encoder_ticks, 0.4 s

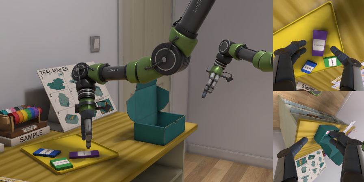R joints 7 8 92 17 -80 -141, 528 -152 156, -16 66 -73, -75 40 53, 59, tips 0 -39 146, 12 38 147, -12 38 147. L joints 29 21 62 -31 -108 -54, 457 495 63, 0 0 -100, -93 36 0, 65, tips 0 42 146, 12 -40 147, -12 -41 147. Torso joints 801. Base. Camera -614 987 478, 82 -54 -20, -55 -84 1
2126,2136,3094,2244,1134,449,59,0,-39,146,12,38,147,-12,38,147,2383,2288,2753,1690,820,1433,65,0,42,146,12,-40,147,-12,-41,147,801,0,0,2048

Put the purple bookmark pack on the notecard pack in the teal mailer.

2126,2136,3095,2244,1134,449,60,0,-39,146,12,38,147,-12,38,147,2392,2340,2601,1697,913,1474,65,0,42,146,12,-41,147,-12,-41,147,801,0,0,2048
